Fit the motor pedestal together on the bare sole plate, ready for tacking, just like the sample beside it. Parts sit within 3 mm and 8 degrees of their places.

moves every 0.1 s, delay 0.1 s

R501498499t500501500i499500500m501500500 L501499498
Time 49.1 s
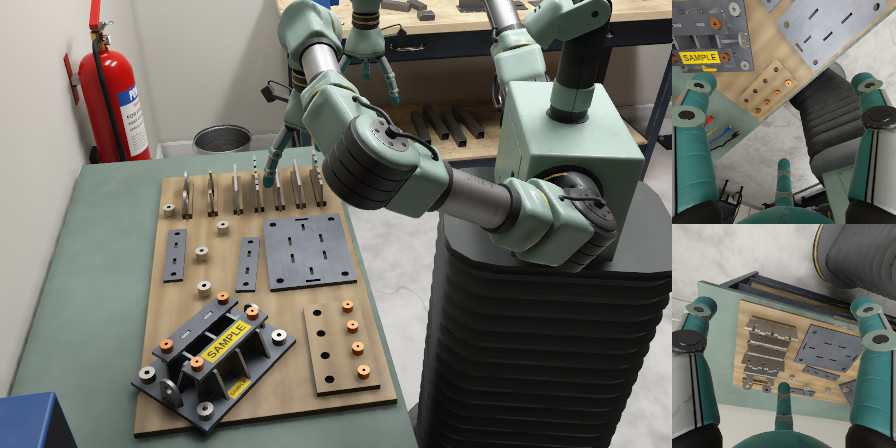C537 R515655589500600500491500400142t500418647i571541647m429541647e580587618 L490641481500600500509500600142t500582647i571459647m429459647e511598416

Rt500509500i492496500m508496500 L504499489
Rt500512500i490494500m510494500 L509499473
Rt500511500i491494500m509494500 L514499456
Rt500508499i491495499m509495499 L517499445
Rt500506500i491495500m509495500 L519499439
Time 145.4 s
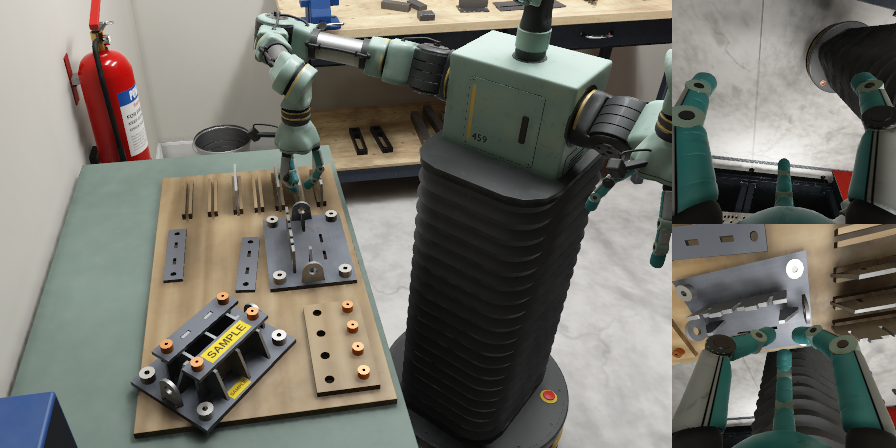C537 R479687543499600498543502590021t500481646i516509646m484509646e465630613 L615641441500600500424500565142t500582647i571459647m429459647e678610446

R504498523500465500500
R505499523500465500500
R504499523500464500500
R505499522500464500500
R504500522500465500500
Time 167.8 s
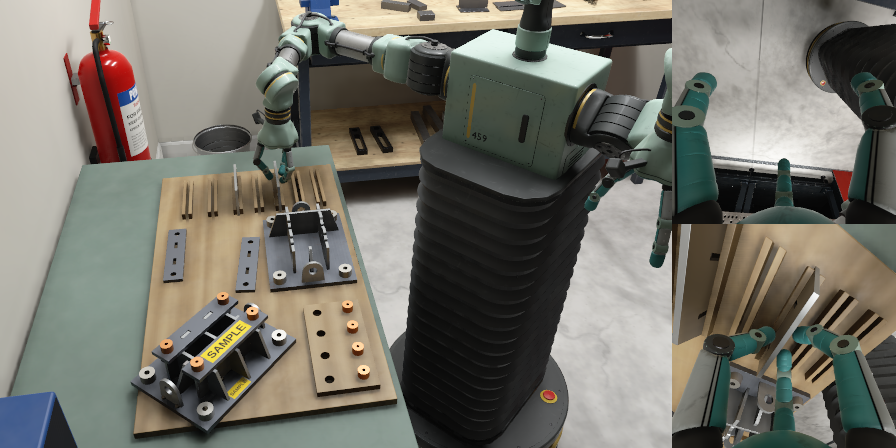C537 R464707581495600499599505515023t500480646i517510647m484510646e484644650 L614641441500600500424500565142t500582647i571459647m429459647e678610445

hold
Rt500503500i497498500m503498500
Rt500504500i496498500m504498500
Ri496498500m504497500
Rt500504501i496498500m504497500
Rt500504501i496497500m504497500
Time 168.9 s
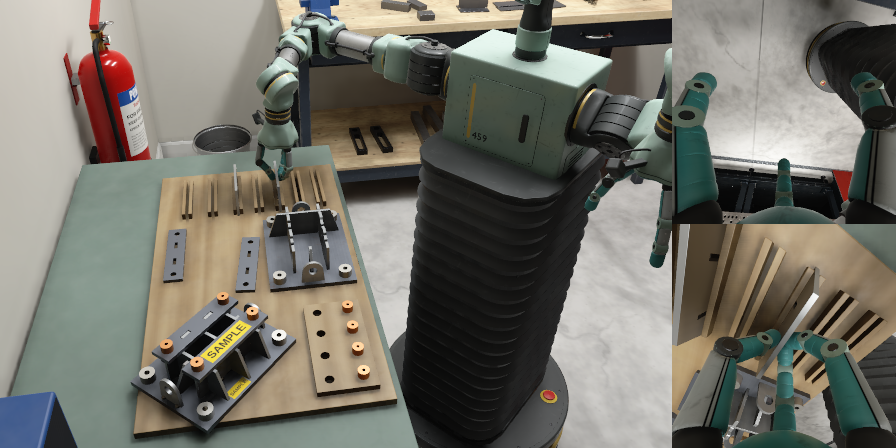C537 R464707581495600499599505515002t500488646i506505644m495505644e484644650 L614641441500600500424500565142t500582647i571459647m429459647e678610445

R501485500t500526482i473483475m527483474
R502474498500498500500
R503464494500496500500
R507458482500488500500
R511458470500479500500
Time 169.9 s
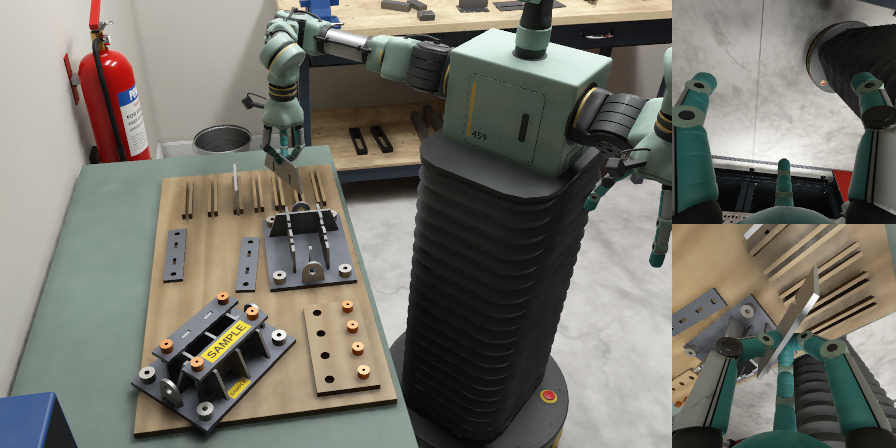C537 R471683560496600497575505566001t500489645i505505644m495505644e472635632 L614641441500600500424500565142t500582647i571459647m429459647e678610445

R515487462499465500500
R514489462499465500500
R514491461499465500500
R514494460500465500500
R515498459500465500500
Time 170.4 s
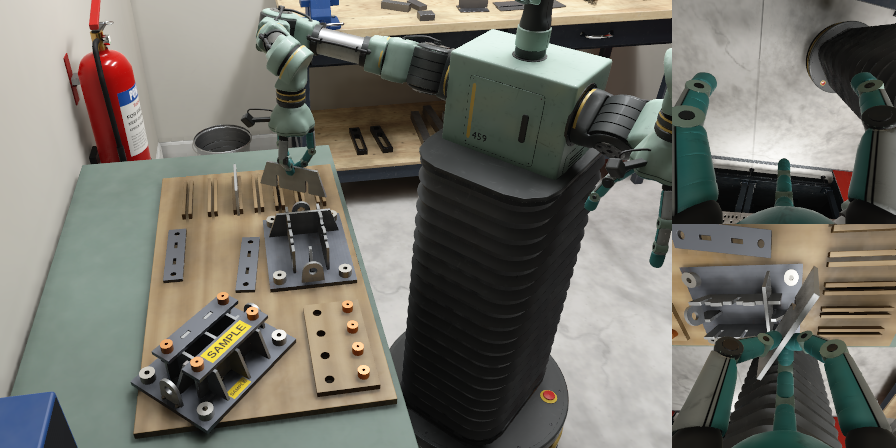C537 R477679542499600495528505596001t500489645i505505644m495505644e466629613 L614641441500600500424500565142t500582647i571459647m429459647e678610445

R515504459499467500500
R515509461499471500500
R511516470499479500500
R507519481499487500500
R503514492499494500500
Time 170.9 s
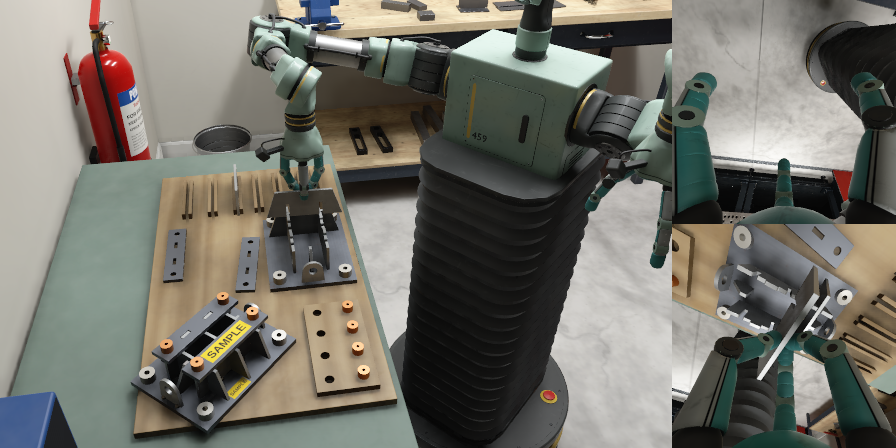C537 R483685525501600495487505599001t500489645i505505644m495505644e463629596 L615641440500600500424500565142t500582647i571459647m429459647e679610446

R502505499
hold
R501498502
hold
hold
hold
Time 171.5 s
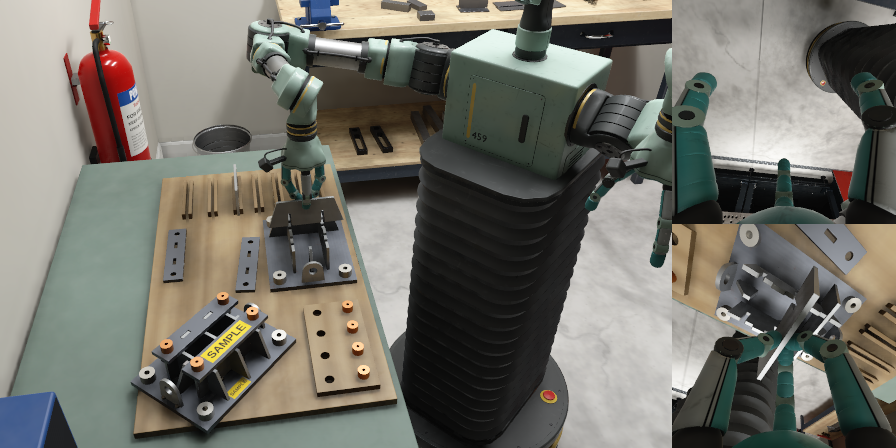C537 R483687525501600495485505599001t500489645i505505644m495505644e463630596 L615641441500600500424500565142t500582647i571459647m429459647e679610446

R500499500502500501500
R500500500504501502500
R501501500
R501502500
R501504501
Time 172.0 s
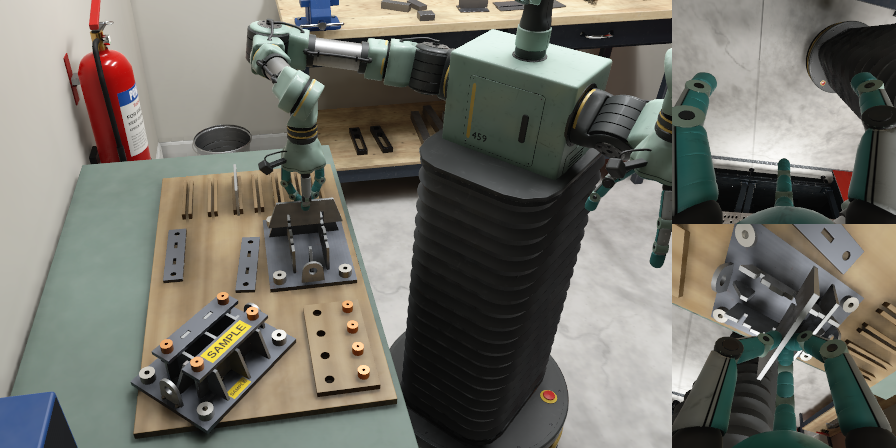C537 R483688524499600498486502599001t500489645i505505644m495505644e463629593 L614641441500600500424500565142t500582647i571459647m429459647e679610446

R500505501
R500506501500500500500
R500506501
R501504501
hold
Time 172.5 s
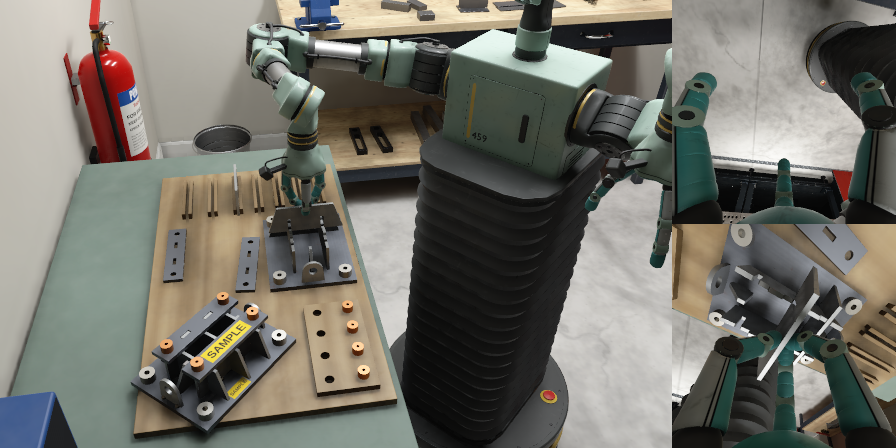C537 R483692524499600499486501599001t500489645i505505644m495505644e462631593 L615641441500600500424500565142t500582647i571459647m429459647e679610446

hold
hold
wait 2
R500497502
hold
hold
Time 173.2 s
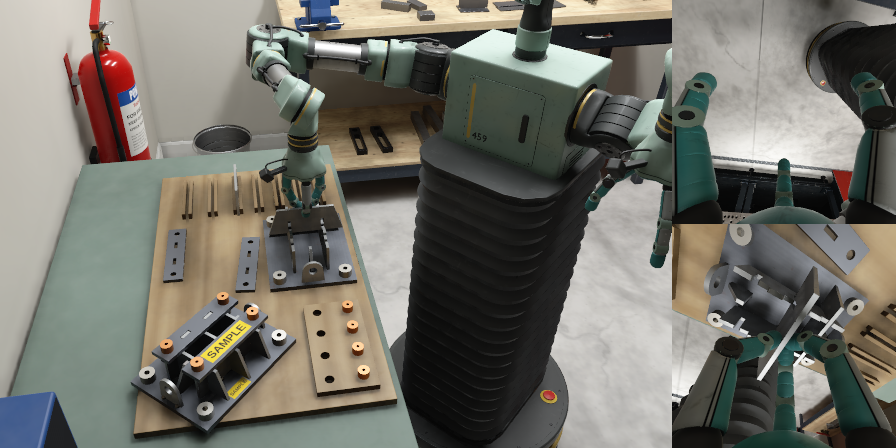C537 R483692525499600498486501599001t500489645i505505644m495505644e462631593 L615641441500600500424500565142t500582647i571459647m429459647e679610446

hold
hold
hold
hold
R501503501
R502507501500500501500
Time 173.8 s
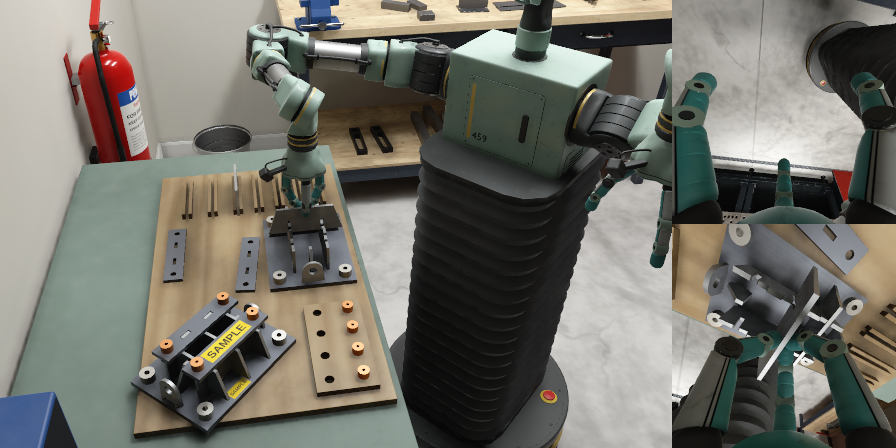C537 R483692525499600498486501599001t500489645i505505644m495505644e462631593 L614641441500600500424500565142t500582647i571459647m429459647e679610446

R502510501
R501509501
R501507501
R501506501
R501508501
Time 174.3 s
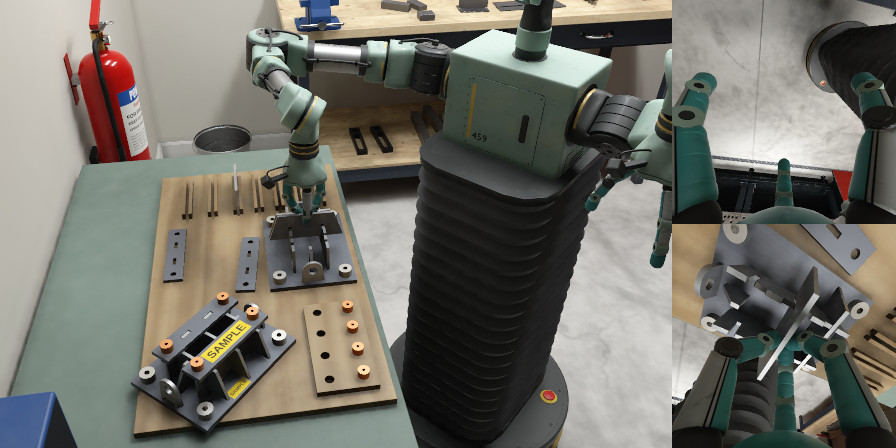C537 R483697525499600499486501599001t500489645i505505644m495505644e462634592 L614641441500600500424500565142t500582647i571459647m429459647e679610446

R501511501
R500512501
R500511501
R500509501
R501506501
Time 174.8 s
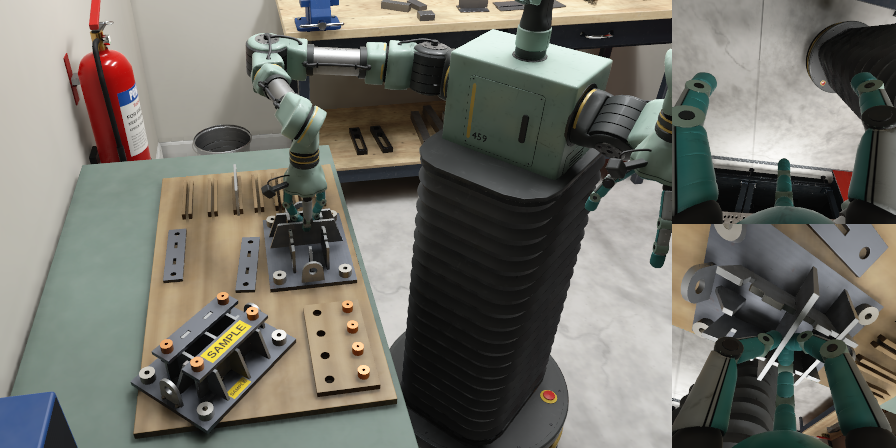C537 R483703525499600499486501599001t500489645i505505644m495505644e462637592 L614641441500600500424500565142t500582647i571459647m429459647e679610446

R501502501
R501500501
hold
hold
hold
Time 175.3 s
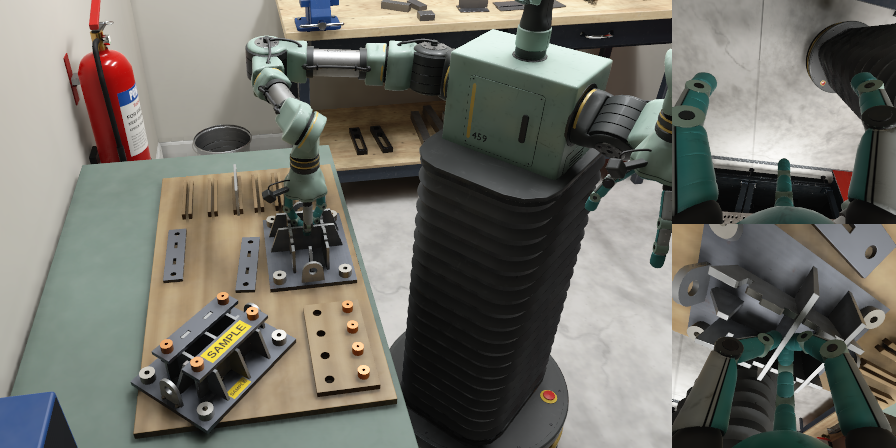C537 R483705525499600499486501599001t500489645i506505644m495505644e462638592 L615641441500600500424500565142t500582647i571459647m429459647e679610446

R501498501t500514493i485490489m515490489
Rt500499500i499500500m501500500
Rt500499500i501501500m499501500
Rt500498500i502501500m498501500
R500499501t500498499m498501499
Ri501500499
hold
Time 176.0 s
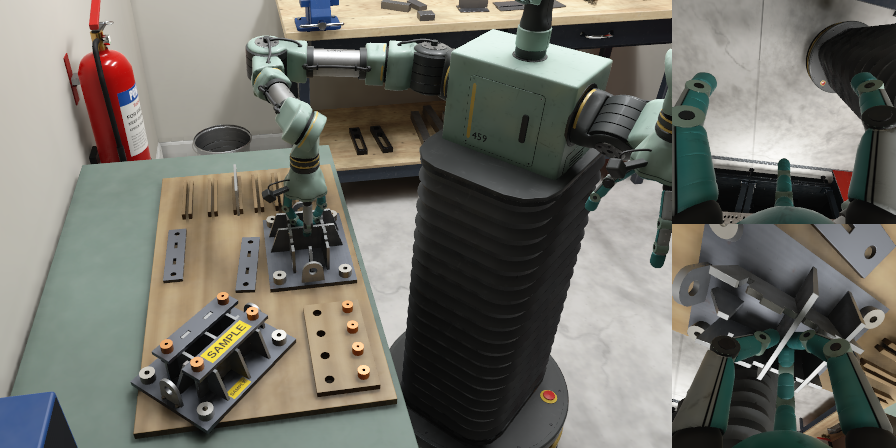C537 R483704525499600499486501599007t500486645i508507644m493507644e462638592 L615641441500600500424500565142t500582647i571459647m429459647e679610446

Rt500501500
R501494501m498500500
R501483501
R498473504500502500500m498500501
R494468509500505500500
R487469518500512500500t500499501i503501502m496501502
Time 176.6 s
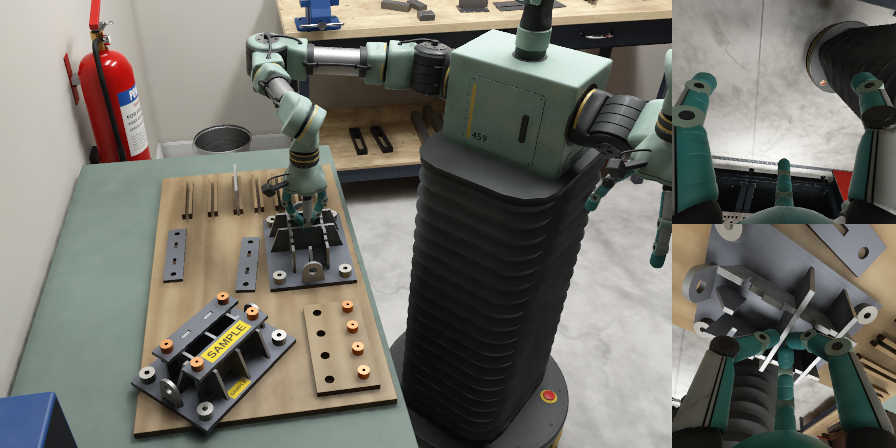C537 R483698525498600499487501599008t500486645i509507644m491507644e462634594 L615641441500600500424500565142t500582647i571459647m429459647e679610446

R479474527500519500500t500498501i505501502m496501502
R474480533500524500500t500498501i505502502m496501502
R472487535501527499500m497501501
R473491533501528499500t500499500i502501501
R474494532500528500500t500499500
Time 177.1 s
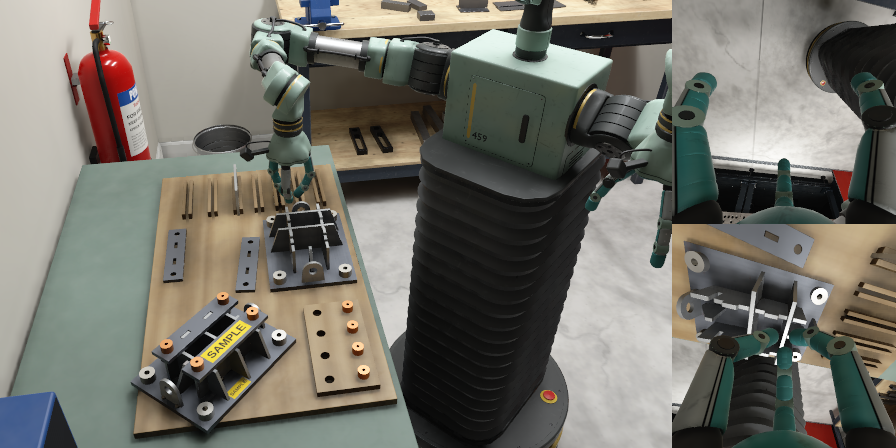C537 R472689538499600499520501598016t500484646i514508646m487508646e464632610 L615641441500600500424500565142t500582647i571459647m429459647e679610446

R475496531500528500500m499500500
R475498531500528500500
R476499530501528500500
R476500530501527500500
R476501530500527500500
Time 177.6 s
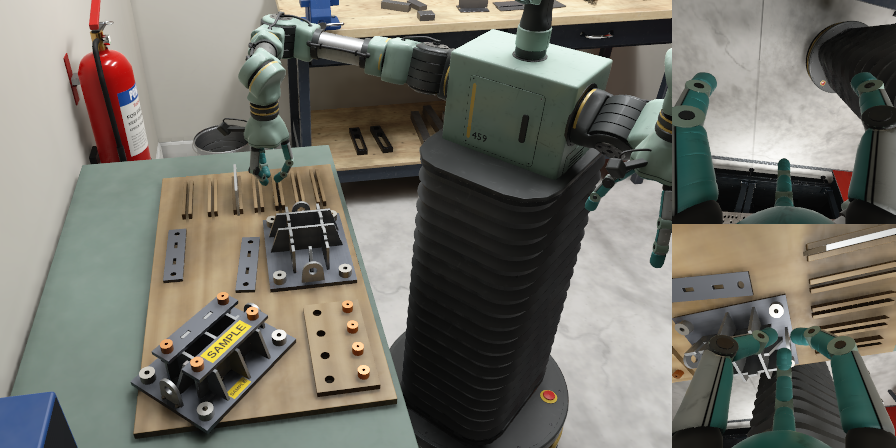C537 R460688552499600500561500579017t500483646i514509646m486509646e468635623 L614641441500600500424500565142t500582647i571459647m429459647e678610446

R476503531500527500500
R475504531500528500500
R474506532500528500500
R473509533500528500500
R472513535500527500500
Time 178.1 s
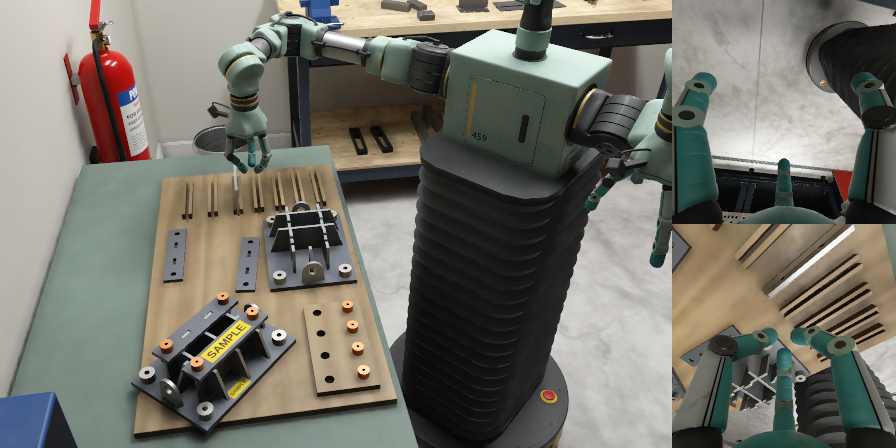C537 R448690566500600500589500545017t500483646i514509646m486509646e472638633 L614641441500600500424500565142t500582647i571459647m429459647e678610445

R475517532500524500500
R481520525500518500500
R488517516500511501500
R495510508
hold
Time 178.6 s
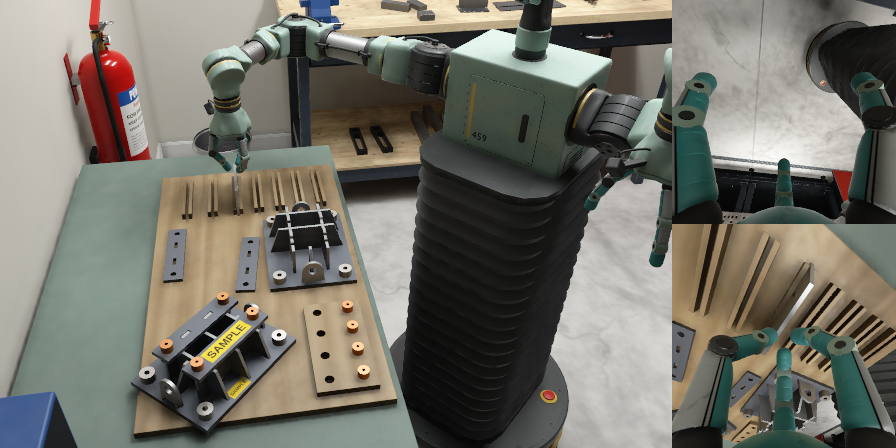C537 R438698578500600500599500516017t500483646i514509646m486508646e475641638 L614641441500600500424500565142t500582647i571459647m429459647e678610445

hold
hold
R501498500
hold
R501498499
hold
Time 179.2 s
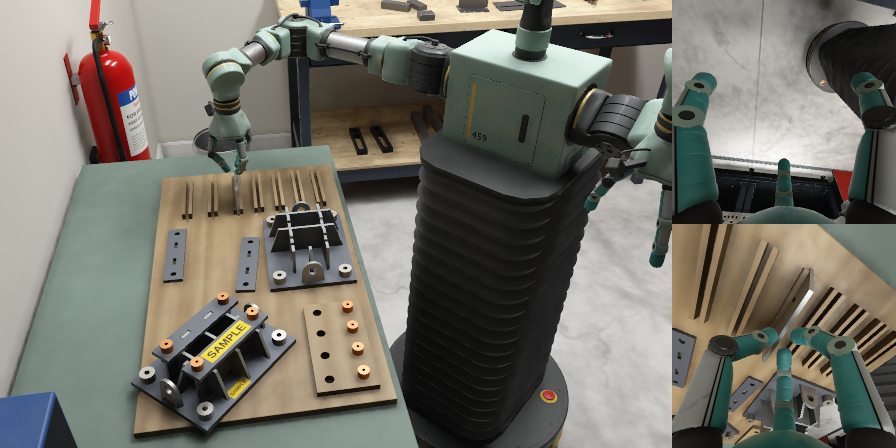C537 R438699578500600500599500516017t500483646i514509646m486508646e475641638 L614641441500600500424500565142t500582647i571459647m429459647e678610445

R501498499
hold
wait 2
R501507500t500492500i507504500m493504500
R502515500
R502518501i506503500
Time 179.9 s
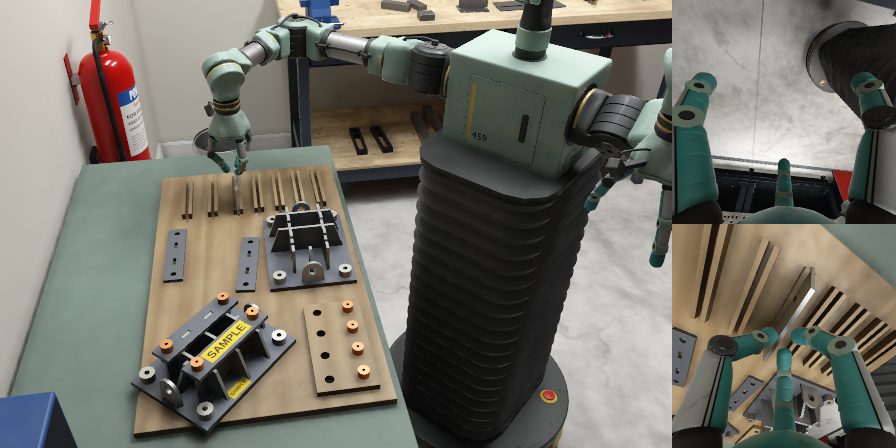C537 R438699577500600500599500516020t500482646i515509646m484509646e475641638 L614641441500600500424500565142t500582647i571459647m429459647e678610445

R502515501
R501510501
R501506501
hold
hold
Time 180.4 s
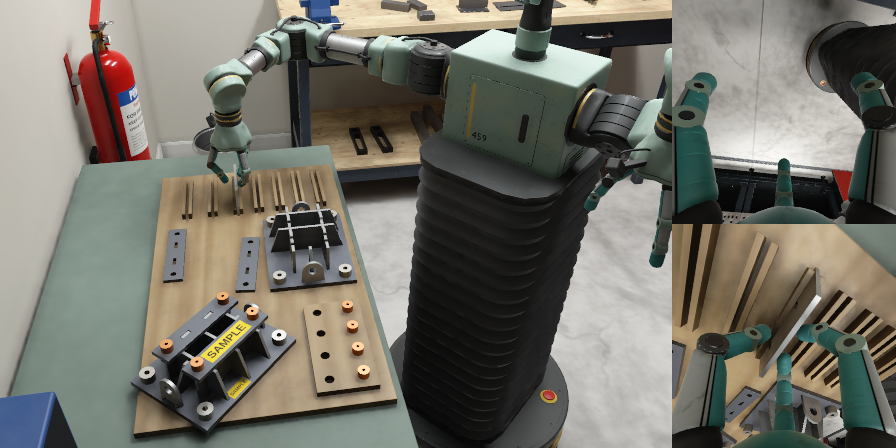C537 R438707578500600500599500516033t500475646i521512646m479512646e475642638 L614641441500600500424500565142t500582647i571459647m429459647e678610445

R501499500
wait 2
Rt500511501i492495500m508495500
Rt500512500
Rt500513499
Rt500516495
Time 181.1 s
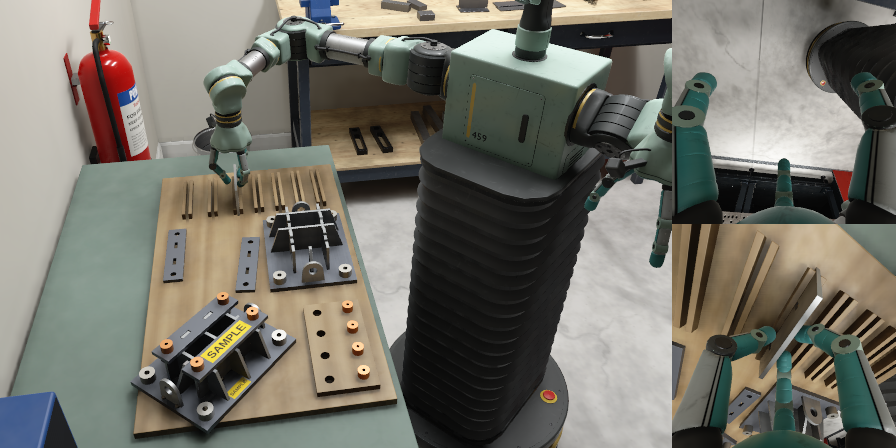C537 R438707578500600500599500516020t500484647i516509647m484510647e475642638 L614641441500600500424500565142t500582647i571459647m429459647e678610445

hold
Rt500518492i498498500
Rt500518491i498496499m502495499
Rt500517491i497492498m502492498
Ri497487496m503487497
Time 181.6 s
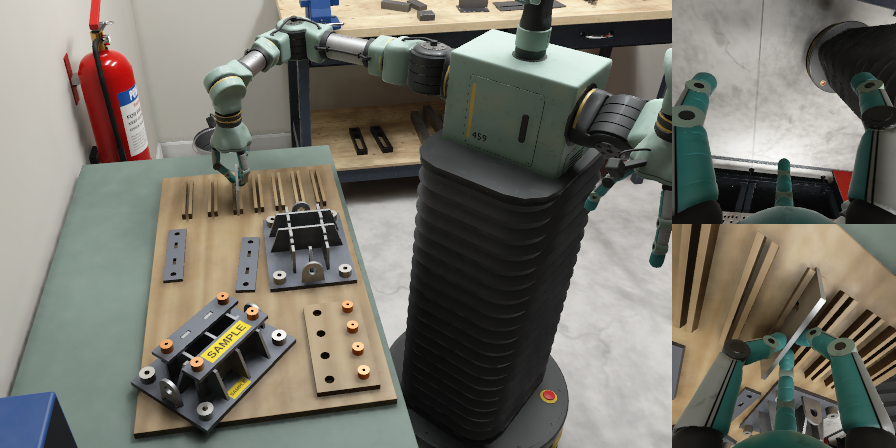C537 R438707578500600500599500516012t500495645i514512648m486512647e475642638 L614641441500600500424500565142t500582647i571459647m429459647e678610445

Ri497484495m504484496
Ri495483494m505483495
hold
hold
hold
hold
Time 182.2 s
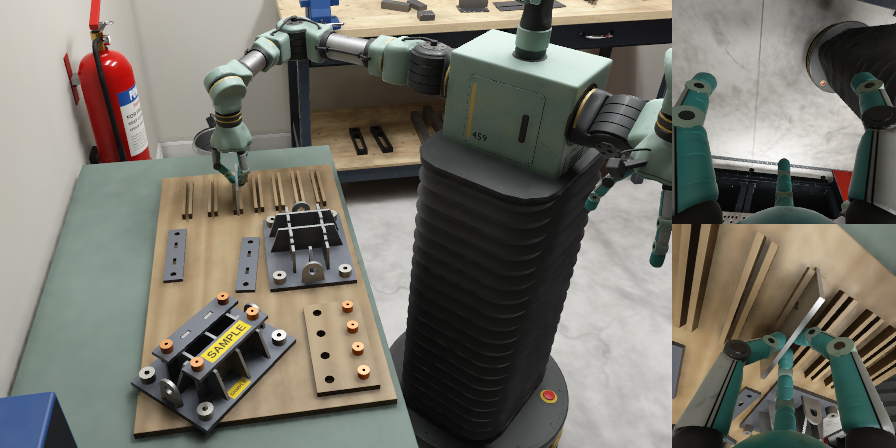C537 R438707578500600500599500516011t500494646i514510647m486510648e475642638 L614641441500600500424500565142t500582647i571459647m429459647e678610445

R501499501
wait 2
R501493501
R501486501
R502476499500501500500
R505468495500503500500
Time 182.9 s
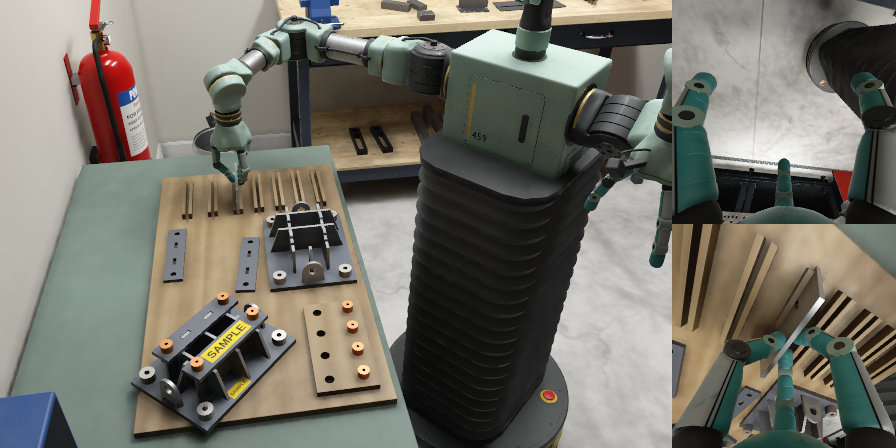C537 R438704578500600500599500516011t500494646i514510647m486510648e475642638 L614641441500600500424500565142t500582647i571459647m429459647e678610445

R512462484500509499500e493489489 Le498500499
R520461472501515499500
R526465463501521499500
R529471460500525498500
R529477460500527498500
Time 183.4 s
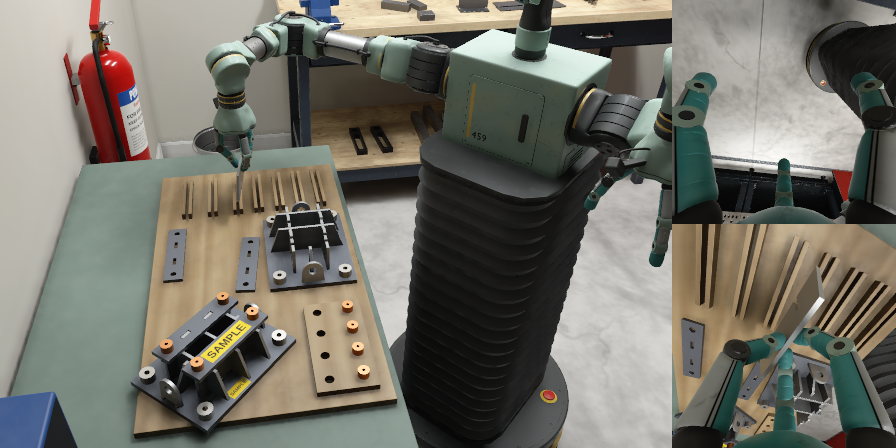C537 R445689567501600500600499494011t500494646i514510647m486510648e471637631 L614641441500600500424500565142t500582647i571459647m429459647e678610445

R529481462499527498500
R528484463499527498500
R527486464499527498500
R526488465499527498500
R526490465499527498500
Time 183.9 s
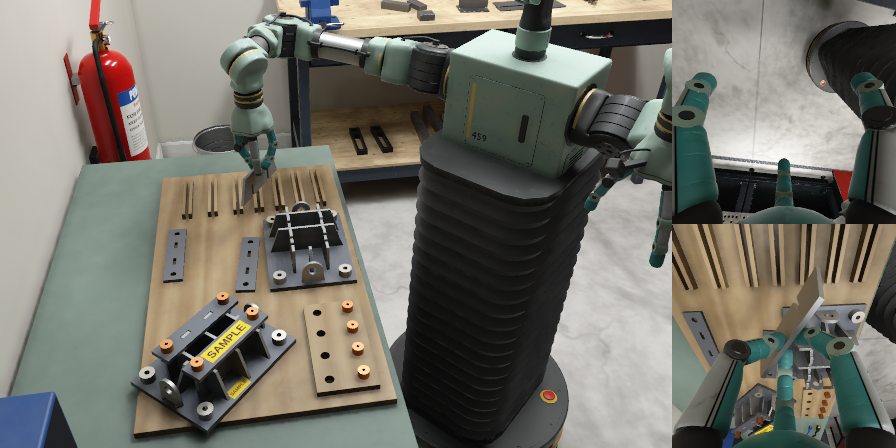C537 R458682549503600498588496453011t500494646i514510647m486510648e466634618 L614641441500600500424500565142t500582647i571459647m429459647e678610445

R526491465499527498500
R526492465498528498500e493496468
R527494464498528499500e493500466
R527495464498527499500e494500465
R528497463498527499500
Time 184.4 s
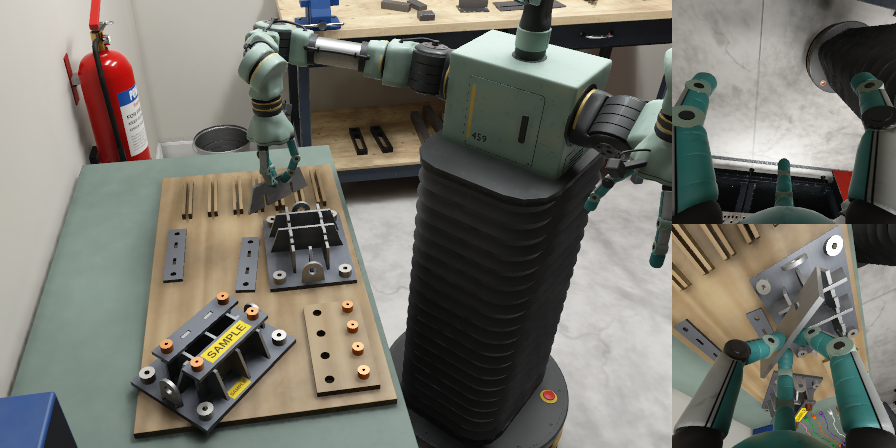C537 R470680533504600494560493420011t500494646i514510647m486510648e463634603 L614641441500600500424500565142t500582647i571459647m429459647e678610445

R528500462498527499500
R529505461498527499500
R529510462498525499500
R523516470498518500500
R515519481499511500500
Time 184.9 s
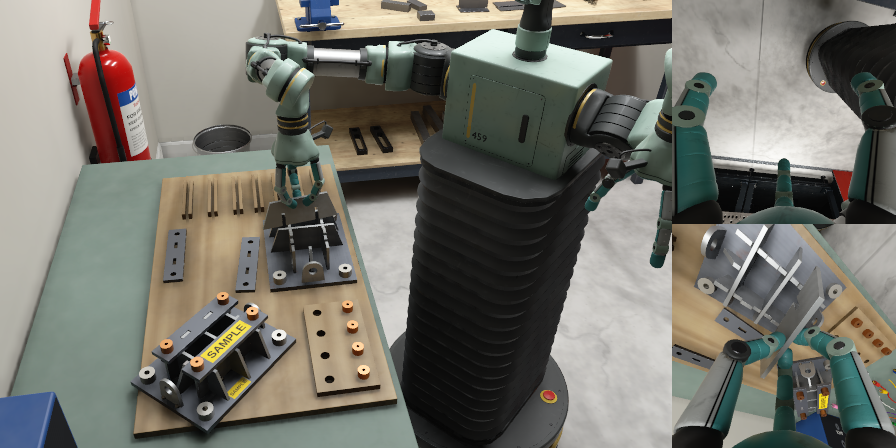C537 R481682516502600491525491404011t500494646i514510647m486510648e462637588 L614641441500600500424500565142t500582647i571459647m429459647e679610445

R507513492499506500500
R503505499
hold
hold
hold
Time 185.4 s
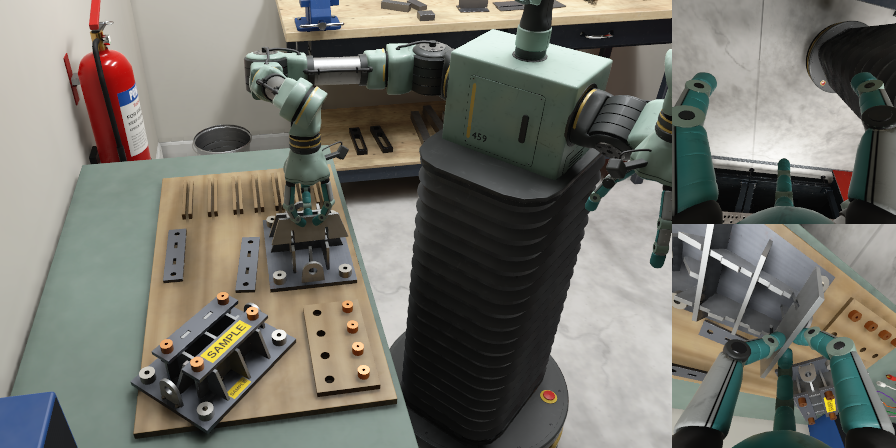C537 R485687511501599490515490402011t500494646i514510647m486510648e462641582 L615641441500600500424500565142t500582647i571459647m429459647e679610445

R500499500503499501500
R500499500506499502500
R500500500
R500501501
R500503502
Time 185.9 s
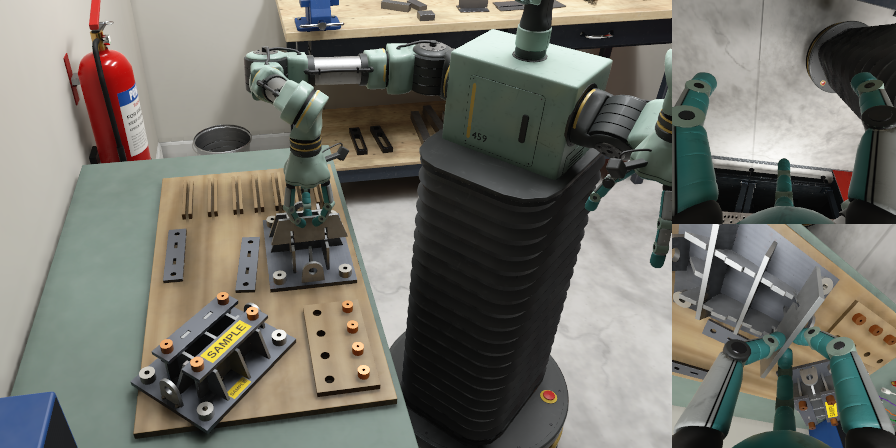C537 R485688510500600495516495401011t500494646i514510647m486510648e462640579 L615641441500600500424500565142t500582647i571459647m429459647e679610445

R501504502
R501505502
R501506501
hold
hold
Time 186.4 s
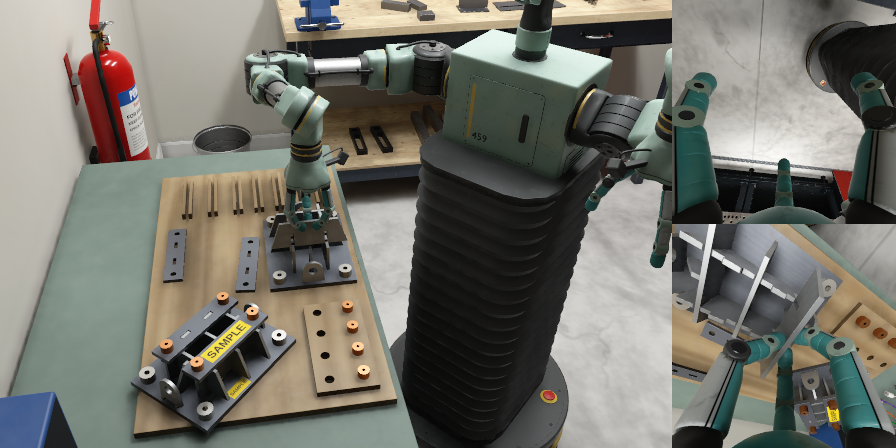C537 R485691511500600495516495401011t500494646i514510647m486510648e462642580 L615641441500600500424500565142t500582647i571459647m429459647e679610445

hold
hold
hold
R500498502
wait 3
R501502501501501501500
R501507501
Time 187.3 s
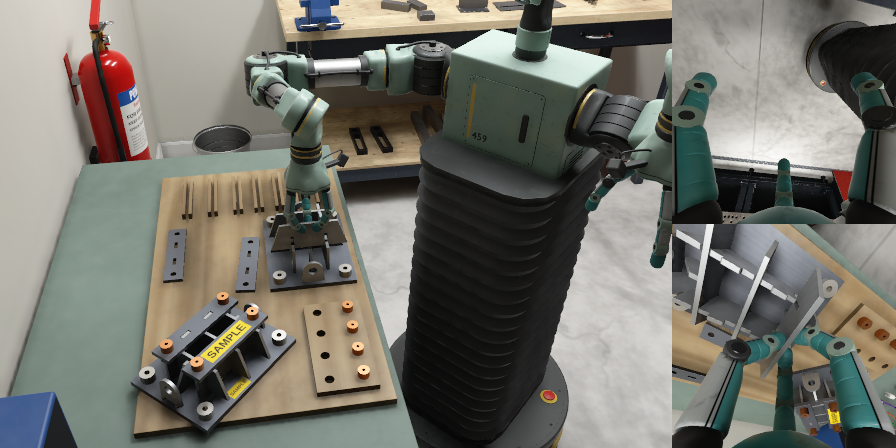C537 R485692511500600495516495401011t500494646i514510647m486510648e462642580 L615641441500600500424500565142t500582647i571459647m429459647e679610445

R501510501
R501509501
R501507501
R500506501
R500508501
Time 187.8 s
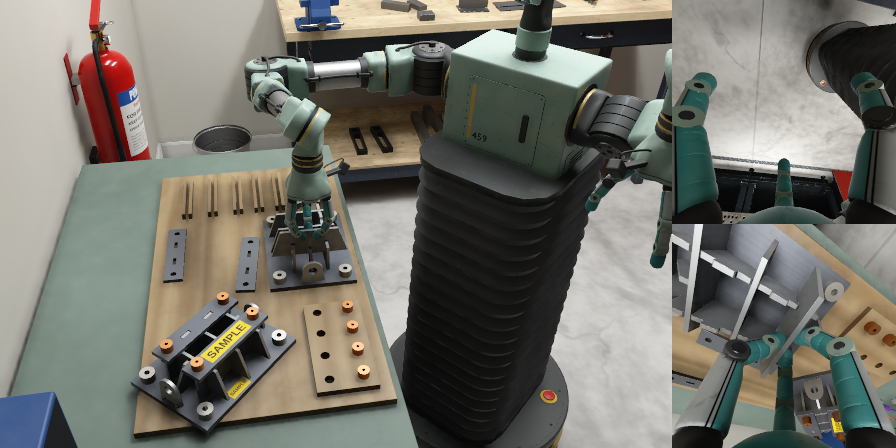C537 R485697511499600496515496401011t500494646i514510647m486510648e462645579 L615641441500600500424500565142t500582647i571459647m429459647e679610445

R500511501
R501512501
R500511501
R500509501
R501506502
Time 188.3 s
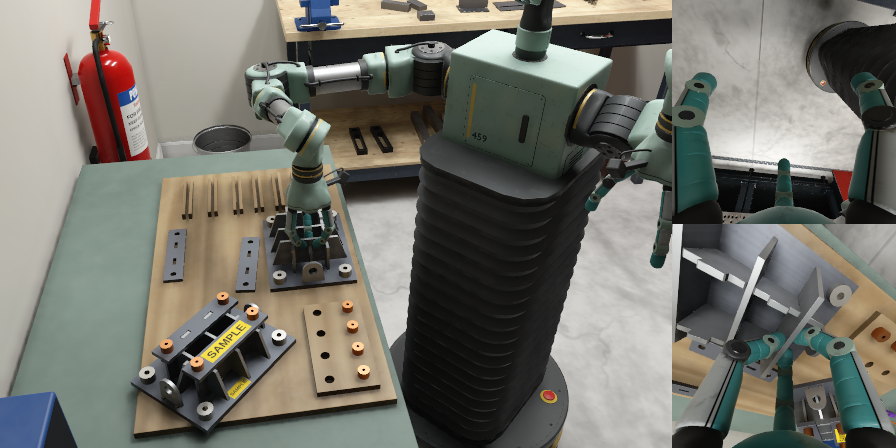C537 R485703511499600496515496401011t500494646i514510647m486510648e462648579 L615641441500600500424500565142t500582647i571459647m429459647e679610445

R501502502
hold
hold
R500499500t500509496i500499500m500499500
R501499499t500501500i500500501m501500500
R501498498t500498500i501500500m499500500
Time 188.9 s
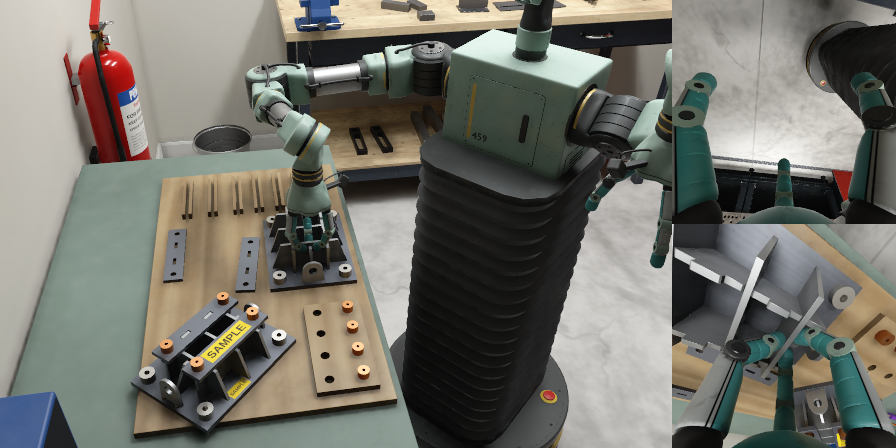C537 R485704511499600496515496401012t500493647i514511648m486511648e463649579 L615641441500600500424500565142t500582647i571459647m429459647e679610445

R501498497t500497499i503500499m497500499
R501496497t500497499i504501499m496501499
R501493499t500491499i506503499m494502499
R501488500t500491499i503501500m498500500
R501484501i499498500m500498500
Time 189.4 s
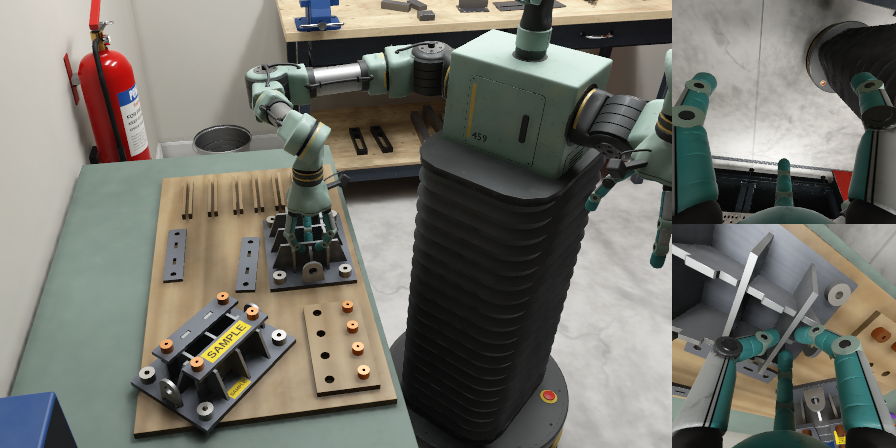C537 R485702509499600496515496401026t500482646i519512647m481512647e463648578 L615641440500600500424500565142t500582647i571459647m429459647e679610445

R501483501t500498500m502498500
R500485502
R500490502
hold
R500498501
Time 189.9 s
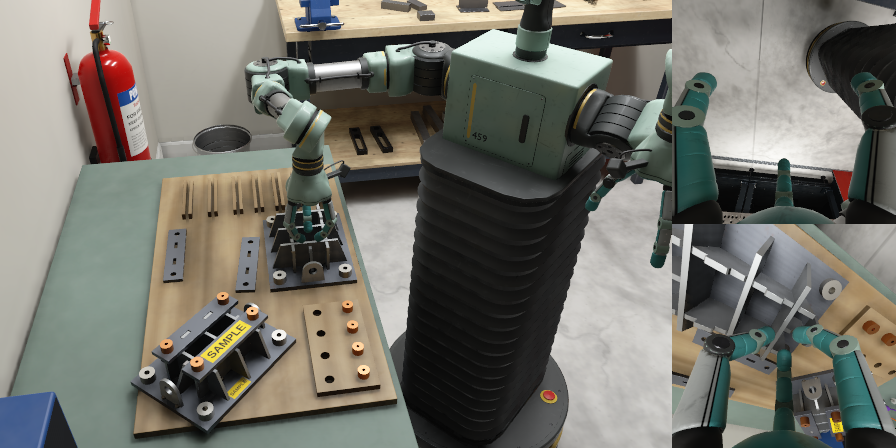C537 R485697509499600496515496401023t500480646i517510647m483510647e462645578 L615641441500600500424500565142t500582647i571459647m429459647e679610445

Rt500501500
hold
Rt500500501
Rt500491504i508504503m492504503
Rt500471506i525514505m475514505
Rt500454503i543525503m457524503
Rt500449496i545526497m455526497
Rt500466494i532518494m468518494
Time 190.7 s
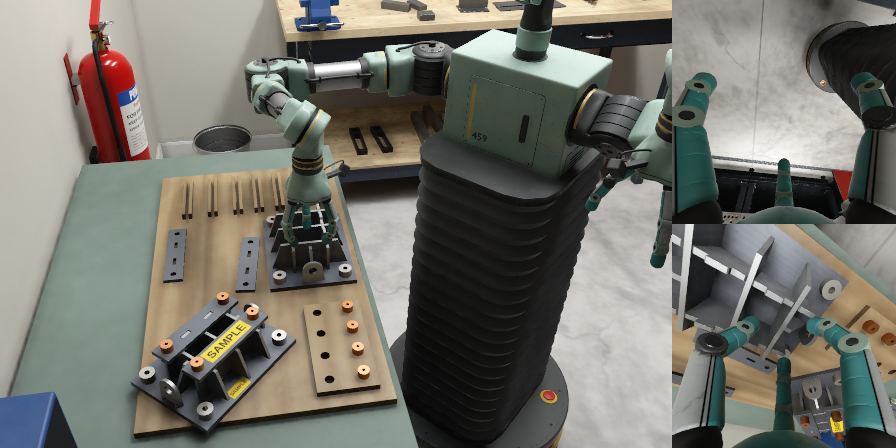C537 R485697509499600496515496401095t500444653i548528653m452527653e462645578 L615641441500600500424500565142t500582647i571459647m429459647e679610445

Rt500482495
hold
hold
hold
R494491501499496501500t500506500i497498500m503498500
